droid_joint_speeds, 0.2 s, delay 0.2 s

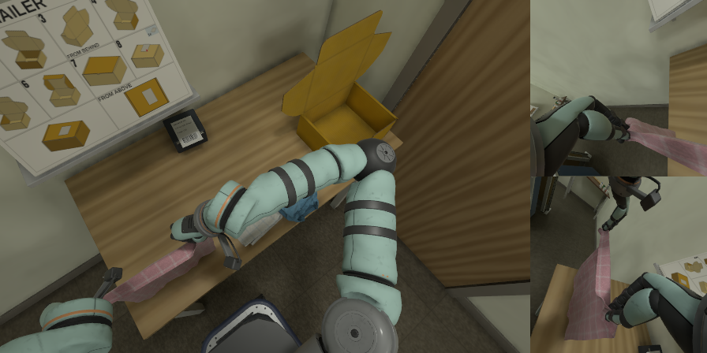R joints 75 70 -48 136 105 -81 57, 377 -103 305, 0 0 -100, 62 78 0, 0, tips 12 29 105, 16 40 105, 3 41 106. L joints 143 48 -118 130 126 -93 173, 380 135 306, 0 0 -100, -65 -76 0, 0, tips 13 -36 106, 19 -44 106, 4 -35 104. Torso joints 266. Base. Camera 196 -133 897, 32 -28 -91, -60 -80 3

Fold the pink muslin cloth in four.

[-0.18, -0.02, -0.02, -0.05, -0.18, 0.08, -0.14, 1.00, 0.000, 0.000, 0.000, 0.000, 0.000, 0.000, 0.000, 0.000, 0.000, 0.00, -0.23, -0.20, -0.09, -0.17, 0.30, -0.01, 1.00, 0.000, 0.000, 0.000, 0.000, 0.000, 0.000, 0.000, 0.000, 0.000, -0.005, 0.000, 0.000, 0.00]
